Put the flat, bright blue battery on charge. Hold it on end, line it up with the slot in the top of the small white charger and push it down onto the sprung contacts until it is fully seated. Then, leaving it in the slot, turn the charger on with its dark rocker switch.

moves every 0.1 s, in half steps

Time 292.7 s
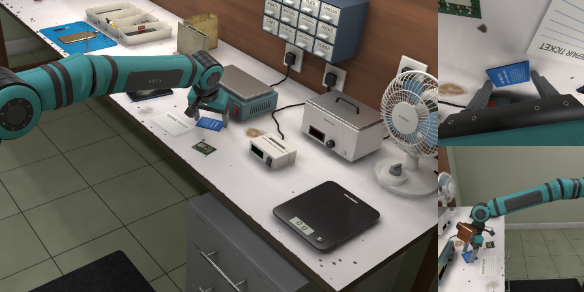C533 R505700586514591538406500533092

hold
hold
R502502501
R502490501
R500474503498498499500
R499462502491486489500
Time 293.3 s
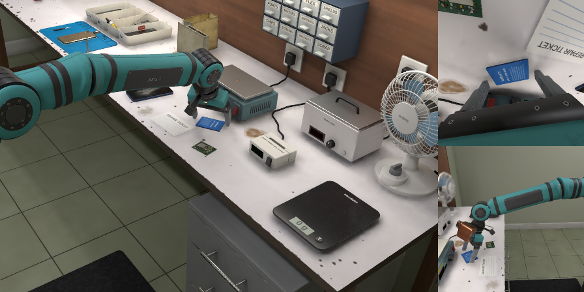C533 R505697586514591538406501533096

R496458502482470477497
R492462501468452465500
R492468501459438458496
R492474501451430455500
R493480500445428456496
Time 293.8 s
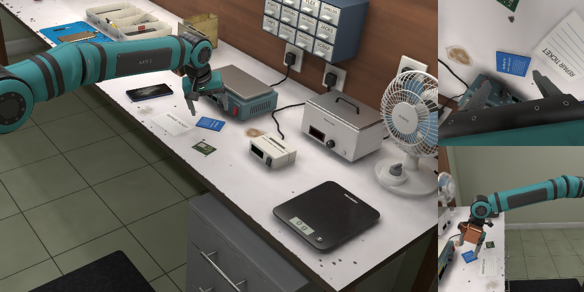C533 R503690586526594523404528495084

R492488501442426461500
R492492501440426464495
R492496501436426469500
R490498500432428471500
R492504501430430477500
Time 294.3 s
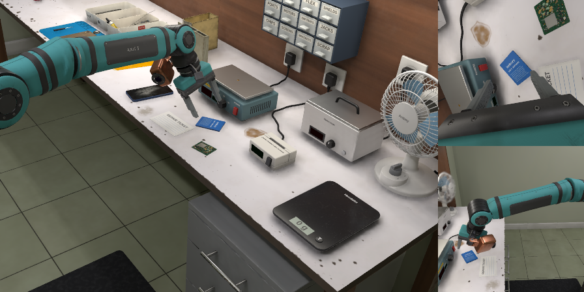C533 R501688586542591501430533437080

R492508501428432480500
R493514503432438486500
R493518503438448490500
R496522502453460493500
R497526500466474496500
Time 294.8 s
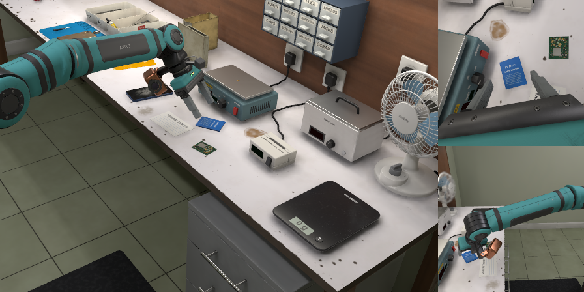C533 R500690586553583483462505408080

R499524502480486498500
hold
hold
hold
hold
R506512499502500501500
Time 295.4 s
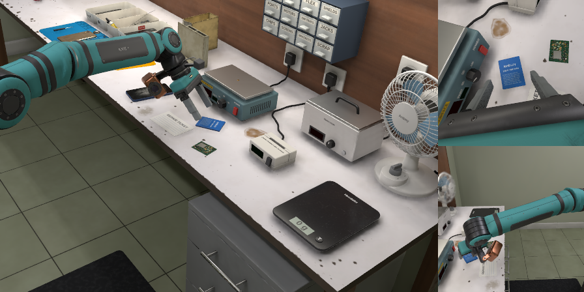C533 R499692586554582480466499406080

R510520497
R513532495502498501500
R512540497
R508538499
R504532501
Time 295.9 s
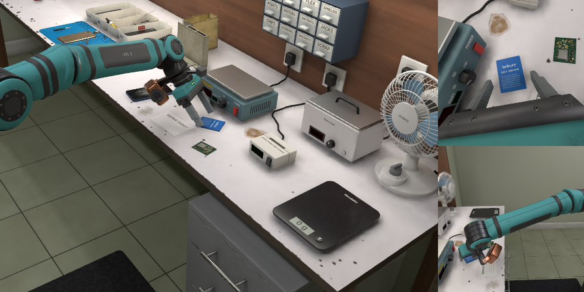C533 R501698585554582481467500406080

R502524501
hold
R502510501
hold
R502506501500500500460
